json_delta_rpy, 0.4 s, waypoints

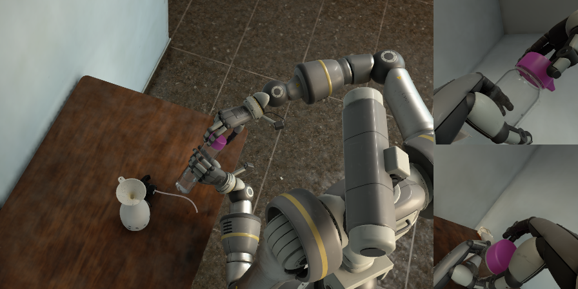R 494 186 1031, -10 59 -80, 0 80 60, 65, tips 13 1 104, 20 78 105, 5 80 105, -8 34 53, -18 34 47. L 509 245 987, 90 33 27, 41 -50 -76, 32, tips 19 2 104, 16 -45 104, 4 -41 94, -9 -35 93, -19 -38 88. Camera -105 576 2242, 42 -27 -86, -44 -90 7

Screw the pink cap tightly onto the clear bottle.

{"right": {"position": {"x": 2.9, "y": -9.0, "z": 13.7}, "rotation": {"roll": 1.0, "pitch": -3.1, "yaw": 5.5}, "grip": 0.77, "thumb": {"thumb_x": -0.1, "thumb_y": 1.3, "thumb_z": 0.0}, "index": {"index_x": 0.0, "index_y": -0.9, "index_z": -0.3}, "middle": {"middle_x": 0.0, "middle_y": -3.0, "middle_z": 0.0}, "ring": {"ring_x": 0.0, "ring_y": 0.0, "ring_z": 3.0}, "little": {"little_x": 1.1, "little_y": -0.8, "little_z": 2.5}}, "left": {"position": {"x": 0.0, "y": 0.0, "z": 0.3}, "rotation": {"roll": 0.1, "pitch": 0.1, "yaw": 0.0}, "grip": 0.21, "thumb": {"thumb_x": -9.0, "thumb_y": -4.1, "thumb_z": 0.0}, "index": {"index_x": 0.6, "index_y": 11.9, "index_z": -4.8}, "middle": {"middle_x": 1.0, "middle_y": 9.0, "middle_z": -8.2}, "ring": {"ring_x": 1.9, "ring_y": 10.9, "ring_z": -11.1}, "little": {"little_x": 3.3, "little_y": 4.7, "little_z": -2.9}}}
